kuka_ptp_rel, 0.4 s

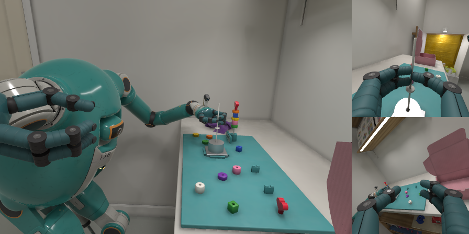R joints -28 36 86 143 -42 48 -102, 285 -377 284, 87 48 -7, 41 -81 -42, 39, tips 0 -29 145, 12 28 146, -12 28 146. L joints 37 49 -2 119 -74 37 -135, 523 113 146, 45 -89 1, -89 -45 3, 0, tips 0 10 130, 12 -5 130, -12 -6 130. Torso joints 368. Base. Camera 441 -626 362, -11 96 -27, 99 12 2

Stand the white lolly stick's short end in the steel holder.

R: GRIP(39.8)
L: PTP_REL {A1 -2.01, A2 -3.24, A3 -0.36, A4 -2.44, A5 1.32, A6 1.46, A7 -6.18}
